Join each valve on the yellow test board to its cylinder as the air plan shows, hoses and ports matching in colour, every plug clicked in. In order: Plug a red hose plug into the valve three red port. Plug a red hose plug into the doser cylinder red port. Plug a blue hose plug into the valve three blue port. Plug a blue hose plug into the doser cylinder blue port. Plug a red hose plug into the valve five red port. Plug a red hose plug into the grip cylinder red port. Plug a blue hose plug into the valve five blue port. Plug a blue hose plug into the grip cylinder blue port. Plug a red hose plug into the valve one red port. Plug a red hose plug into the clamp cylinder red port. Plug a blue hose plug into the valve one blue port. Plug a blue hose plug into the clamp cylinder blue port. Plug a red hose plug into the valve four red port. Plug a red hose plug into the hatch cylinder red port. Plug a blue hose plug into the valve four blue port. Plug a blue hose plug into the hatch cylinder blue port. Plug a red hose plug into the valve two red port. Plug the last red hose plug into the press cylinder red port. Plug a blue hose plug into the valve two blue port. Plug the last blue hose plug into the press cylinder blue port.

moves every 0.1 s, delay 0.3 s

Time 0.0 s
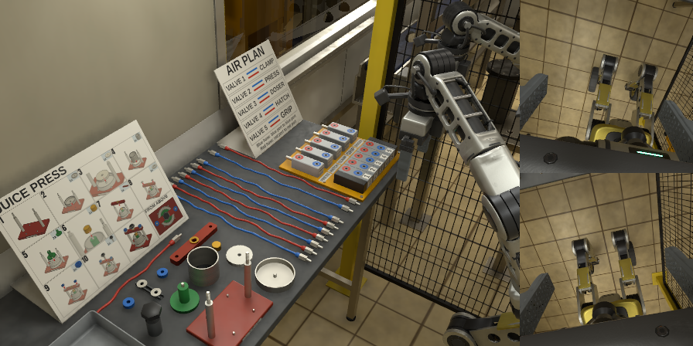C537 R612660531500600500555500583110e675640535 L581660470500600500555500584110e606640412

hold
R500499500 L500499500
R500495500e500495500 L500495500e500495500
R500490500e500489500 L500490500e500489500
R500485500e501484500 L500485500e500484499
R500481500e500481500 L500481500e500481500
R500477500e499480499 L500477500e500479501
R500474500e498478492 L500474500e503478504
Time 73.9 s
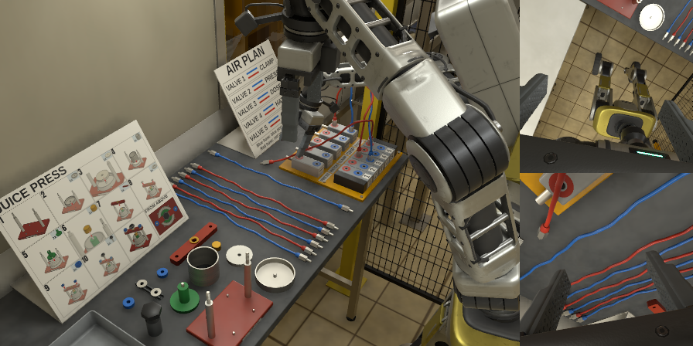C537 R523710560466593488547506412075e612651558 L517602418500600500535500594110e555581366

R490507523498521506500
R497503510
hold
R501500501
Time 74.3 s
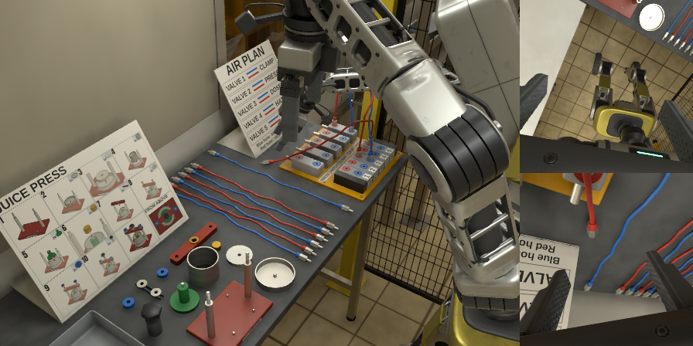C537 R514715576452588502495500400075e609654557 L517602418500600500535500594110e555581366

R501503500500501500460
R497518500500506501460
R493534499501510502463e491509496
R494539498501508502500e488511496
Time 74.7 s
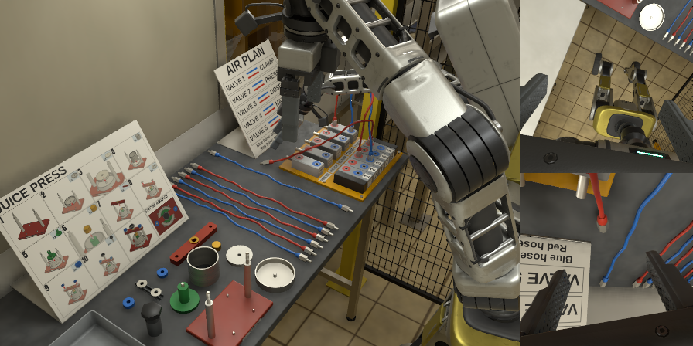C537 R513716578450587506489500401075e609655557 L517602418500600500535500594110e555581366

R497535499500504501500
R500526500
R501516500
R500509500
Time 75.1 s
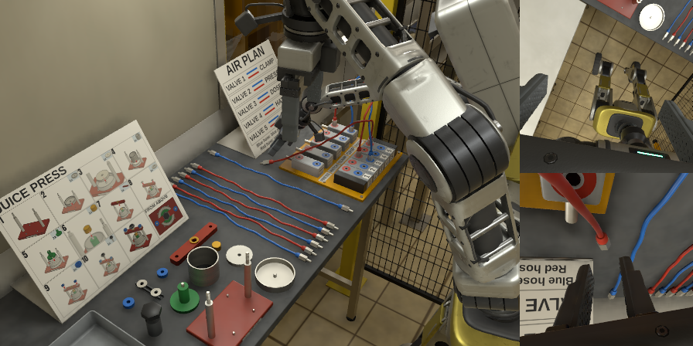C537 R511728577450586511478500402026e605658555 L517602418500600500535500594110e555581366

R500505500
R500502500
hold
R500500500500501500473
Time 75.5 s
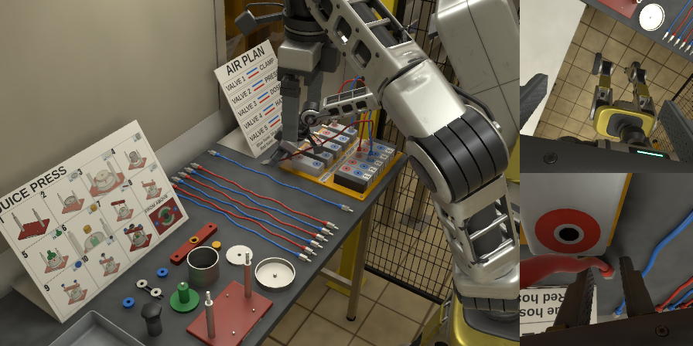C537 R511736577450586512477500403026e603662554 L517602418500600500535500594110e555581367

hold
hold
hold
hold
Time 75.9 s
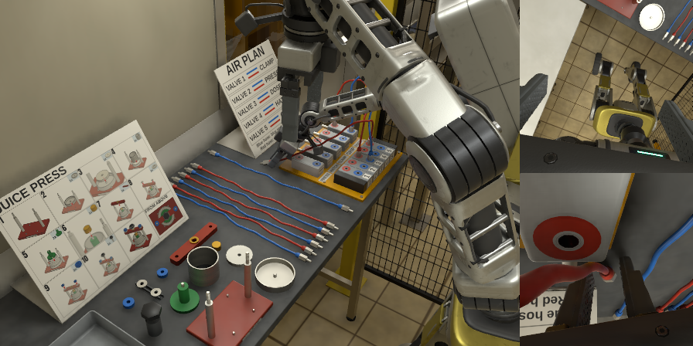C537 R511737577450586512477500403018e603662554 L517602418500600500535500594110e555581367

hold
R501487500501499499500
R502473500502497497500
R507469500504490489500
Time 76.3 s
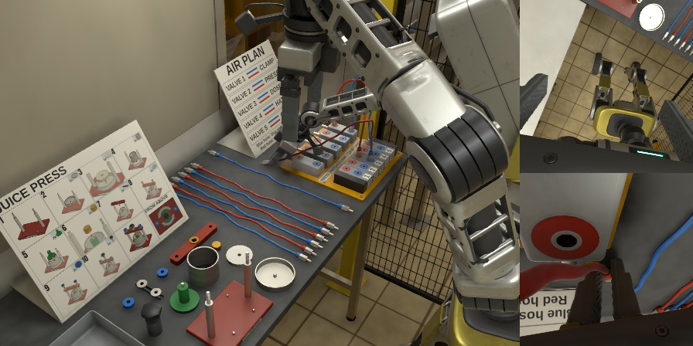C537 R511736577449585512476500403011e603662554 L517602418500600500535500594110e555581367

R513472499507484481500
R515476498508481477500
R516480498509480476500
R516482497509480476500
